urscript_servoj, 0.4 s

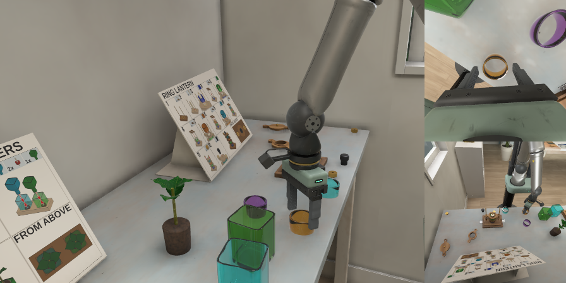R joints 26 27 32 137 -37 24 -8, 381 18 39, 0 0 -100, 72 -69 0, 78. Torso joints 468. Base. Camera 209 742 489, 45 -83 -34, -89 -46 -6
servoj([0.4481, 0.4782, 0.5557, 2.3932, -0.6510, 0.4132, -0.1392])
rq_move(74)
set_torso([0.468])
set_base([0.000, 0.000, 0.0000])

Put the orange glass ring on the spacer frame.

servoj([0.4035, 0.5075, 0.5049, 2.3932, -0.6952, 0.3780, -0.0988])
